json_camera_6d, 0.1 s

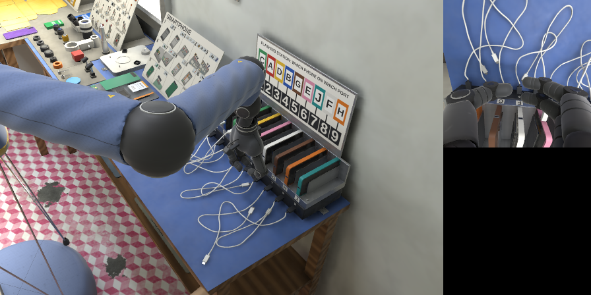R 78 70 1277, 5 69 72, -63 -54 56, 16, tips 0 -20 159, 15 18 160, -15 18 160. Base. Camera 1001, 1 -75 -66
{"arm": {"position": [0.078, 0.070, 1.277], "rotation": [-0.778, 0.477, -0.408, -0.626, -0.540, 0.563], "gripper": 0.016, "thumb": [0.000, -0.020, 0.159], "index": [0.015, 0.018, 0.160], "middle": [-0.015, 0.018, 0.160]}, "base": [0.000, 0.000, 0.000]}

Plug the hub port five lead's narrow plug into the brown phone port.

{"arm": {"position": [0.076, 0.108, 1.285], "rotation": [-0.799, 0.445, -0.405, -0.599, -0.534, 0.597], "gripper": 0.016, "thumb": [0.000, -0.020, 0.159], "index": [0.015, 0.019, 0.160], "middle": [-0.015, 0.018, 0.160]}, "base": [0.000, 0.000, 0.000]}
